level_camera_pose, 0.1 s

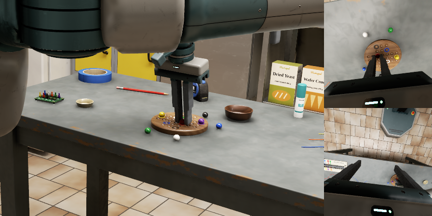R 151 158 995, 0 100 0, -86 0 52, 128. L 77 436 1313, 11 98 18, -86 0 51, 15. Camera 467, 1 30 95, 100 -5 0
R538539499500600500414500552128 L519609578511598518414500551015

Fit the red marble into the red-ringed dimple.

L519609578511598518414500551029
